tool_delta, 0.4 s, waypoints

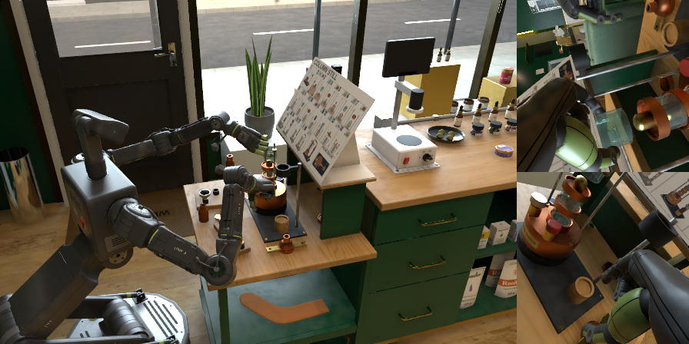R 5 898 1332, 12 98 13, 67 -17 72, 40, tips 15 9 124, 15 85 125, 6 43 74, -10 40 66, -22 40 60. L 33 807 1548, 81 51 30, -35 0 94, 28, tips 13 -17 124, 15 -75 125, 7 -45 63, -10 -43 56, -22 -42 51. Base. Camera 1074, 0 50 86, 100 1 0

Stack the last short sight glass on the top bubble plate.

R500500500500500500501t500499500i500500500m500500500r500500500l500500500 L501503500500500499485t501479496i502520496m500500500r500501500l501500500 B500500500
